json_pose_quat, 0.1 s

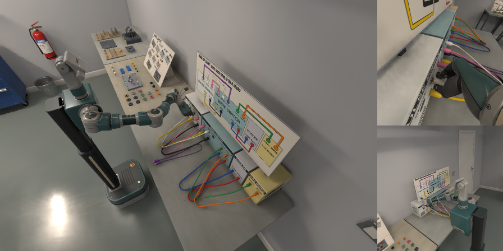R 716 -138 973, 49 -2 -87, -5 -100 -1, 5, tips 16 33 124, 15 61 125, 7 46 62, -10 43 56, -22 42 51. Base. Camera 210 -992 1979, 32 57 -76, 88 -48 1
{"arm": {"position": [0.716, -0.138, 0.973], "rotation": [0.003, 0.968, -0.026, 0.251], "gripper": 0.005, "thumb": [0.016, 0.033, 0.124], "index": [0.015, 0.061, 0.125], "middle": [0.007, 0.046, 0.062], "ring": [-0.010, 0.043, 0.056], "little": [-0.022, 0.042, 0.051]}, "base": [0.000, 0.000, 0.000]}

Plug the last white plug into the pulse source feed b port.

{"arm": {"position": [0.723, -0.138, 0.975], "rotation": [0.013, 0.968, -0.051, 0.246], "gripper": 0.000, "thumb": [0.023, 0.071, 0.105], "index": [0.023, 0.024, 0.104], "ring": [-0.010, 0.043, 0.055]}}
